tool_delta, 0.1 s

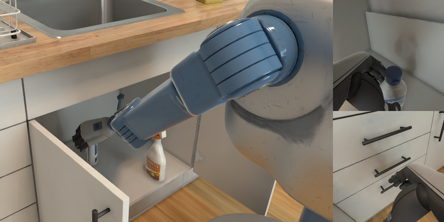R 478 753 1418, -67 75 -3, 5 8 100, 136, tips 21 -16 175, 30 149 177, 6 149 178, -18 150 173, -40 147 146. L -253 967 1392, -15 83 54, 96 -1 27, 63, tips 22 -25 176, 30 -109 178, 5 -110 178, -18 -110 172, -39 -114 155. Camera 1105, 4 50 87, 100 -8 0

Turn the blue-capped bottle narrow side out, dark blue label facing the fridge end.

R500500500t500500500i500500500m500500500r500500500l500500500 L502499501500500500498t500498500i500502500m500502500r500500500l500502500
